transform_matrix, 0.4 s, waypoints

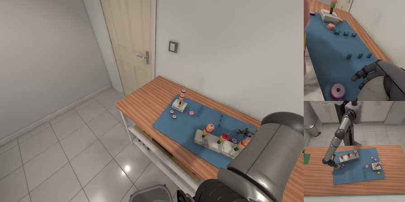R 263 -587 53, 6 39 -92, 99 -16 0, 27, tips 13 12 104, 13 67 105, 5 36 62, -8 34 55. Base. Camera 129 -22 637, 68 -16 -72, -23 -97 0
matrix: 0.144 0.988 0.060 0.263 0.909 -0.156 0.385 -0.587 0.390 -0.001 -0.921 0.053; gripper: 0.027; thumb: 0.013 0.012 0.104; index: 0.013 0.067 0.105; middle: 0.005 0.036 0.062; ring: -0.008 0.034 0.055
base: 0.000 0.000 0.000

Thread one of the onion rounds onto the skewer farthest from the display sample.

matrix: 0.132 0.990 0.049 0.266 0.918 -0.141 0.370 -0.577 0.373 -0.003 -0.928 0.033; thumb: 0.012 0.012 0.104
